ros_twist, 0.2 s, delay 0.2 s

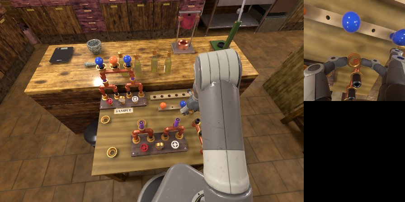R 554 223 83, 1 0 -100, 76 -65 1, 33, tips 0 -30 157, 30 108 170, 0 27 159, -30 108 170. Base. Head 32 55. Camera 1 196 922, 48 30 -82, 53 -85 0

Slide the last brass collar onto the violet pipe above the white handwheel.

twist: {linear: {x: -0.051, y: 0.012, z: 0.219}, angular: {x: 0.00, y: 0.00, z: 0.79}}
gripper: {position: 0.019}
thumb: {thumb_x: 0.000, thumb_y: 0.000, thumb_z: 0.000}
index: {index_x: 0.000, index_y: 0.000, index_z: 0.000}
middle: {middle_x: 0.000, middle_y: 0.000, middle_z: 0.000}
ring: {ring_x: 0.000, ring_y: 0.000, ring_z: 0.000}
cmd_vel: {linear: {x: 0.000, y: 0.000}, angular: {z: 0.00}}
head: {pan: 0.00, tilt: 0.00}
